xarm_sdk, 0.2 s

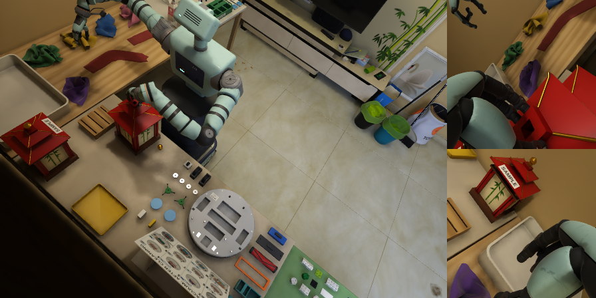R 358 -459 350, 0 0 -100, 98 20 0, 27, tips 13 12 104, 13 67 105, 5 37 62. L 412 -63 298, 5 -8 -100, 8 99 -7, 31, tips 13 -15 103, 18 -59 106, 1 -59 108. Base. Camera 930 572 1320, -51 -15 -85, -59 78 22
right.set_servo_cartesian([357.8, -458.9, 349.9, -180.0, 0.0, 101.6])
right.set_gripper_position(282)
right.move_thumb(12.7, 12.4, 104.3)
right.move_index(12.5, 66.6, 105.3)
right.move_middle(5.5, 36.9, 62.2)
left.set_servo_cartesian([411.6, -63.0, 298.2, -175.9, 3.4, 175.7])
left.set_gripper_position(328)
left.move_thumb(12.8, -15.1, 103.4)
left.move_index(18.2, -58.7, 106.3)
left.move_middle(1.2, -58.8, 108.2)
base.move(0.0, 0.0, 0.0)

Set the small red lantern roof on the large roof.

right.set_servo_cartesian([358.0, -458.7, 349.9, -180.0, 0.1, 101.6])
right.set_gripper_position(285)
right.move_thumb(12.8, 12.1, 104.4)
right.move_index(12.6, 66.8, 105.4)
right.move_middle(4.7, 36.8, 61.8)
left.set_servo_cartesian([412.7, -63.1, 295.7, -175.9, 3.4, 175.7])
left.set_gripper_position(172)
left.move_thumb(13.1, -31.0, 99.6)
left.move_index(17.9, -51.4, 104.7)
left.move_middle(1.9, -51.9, 106.2)
base.move(-0.3, 0.1, 0.0)
